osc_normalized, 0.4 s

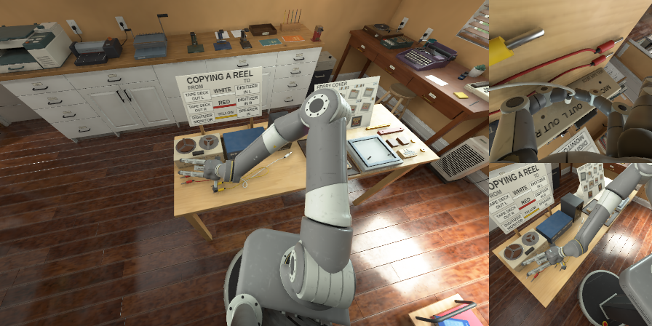R 462 466 36, 35 67 -65, -37 74 56, 10, tips 0 -18 158, 30 125 157, 0 15 161, -30 125 157. Camera 10 169 811, 56 10 -82, 17 -98 0

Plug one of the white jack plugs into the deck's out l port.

[0.022, 0.007, 0.003, 0.000, 0.000, 0.000, 1.00, 0.000, 0.018, -0.002, 0.000, 0.000, 0.000, 0.000, -0.026, -0.004, 0.000, 0.000, 0.000]
